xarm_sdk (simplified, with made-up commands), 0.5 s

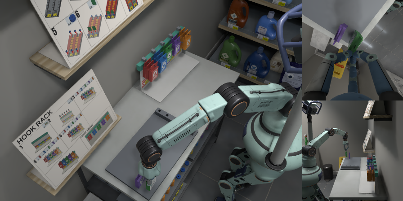R 360 560 1000, 0 0 -100, -100 0 0, 0, tips 0 -8 146, 5 4 145, -5 4 145. Base. Camera 97 997 2184, 31 -53 -79, -87 -50 0
arm.set_servo_cartesian([359.6, 559.7, 1000.0, -180.0, 0.1, -90.1])
arm.set_gripper_position(0)
arm.move_thumb(0.0, -8.5, 145.8)
arm.move_index(4.6, 4.0, 145.4)
arm.move_middle(-4.9, 4.0, 145.3)
base.move(0.0, 0.0, 0.0)

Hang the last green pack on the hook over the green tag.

arm.set_servo_cartesian([390.2, 450.6, 1049.0, -180.2, -0.6, -119.0])
arm.set_gripper_position(275)
arm.move_thumb(0.0, 23.0, 122.3)
arm.move_index(-29.8, -17.0, 108.0)
arm.move_middle(30.8, -18.0, 107.7)
